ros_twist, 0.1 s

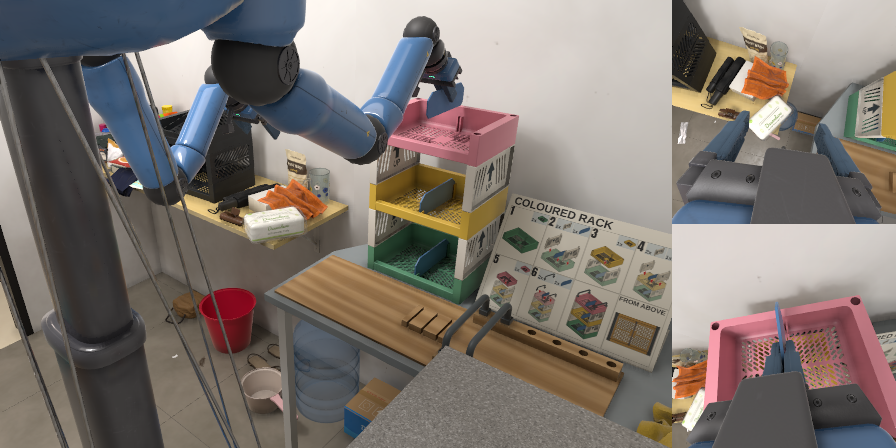R 811 -105 1304, 70 2 -72, 3 -100 0, 7. L 592 361 1172, 64 9 -76, 14 -99 0, 94. Base. Camera -412 -775 1624, 68 58 -45, 65 -76 0

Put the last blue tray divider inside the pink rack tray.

right_twist: {linear: {x: 0.007, y: -0.003, z: -0.043}, angular: {x: 0.00, y: -0.01, z: -0.05}}
right_gripper: {position: 0.000}
left_twist: {linear: {x: 0.000, y: 0.000, z: 0.000}, angular: {x: 0.00, y: 0.00, z: 0.00}}
left_gripper: {position: 0.094}
cmd_vel: {linear: {x: 0.000, y: 0.000}, angular: {z: 0.00}}
